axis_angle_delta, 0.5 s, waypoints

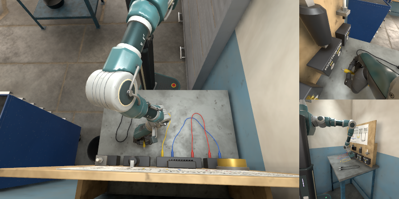R 135 -572 871, 28 -38 -88, -94 -30 -17, 1, tips 17 35 107, 19 56 108, 7 45 65, -10 43 57, -22 41 52. Base. Camera 232 -627 1705, -18 32 -93, 93 36 -5

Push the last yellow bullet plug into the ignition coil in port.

position: 0.8 -2.2 0.1; rotation: 0.17 0.02 0.99 0.9; gripper: 0.0; thumb: 0.1 0.7 -0.4; index: 0.1 -0.8 -0.4; middle: 0.0 0.0 -0.2; ring: 0.0 0.0 -0.1; little: 0.0 0.1 -0.1
base: 0.0 0.0 0.0
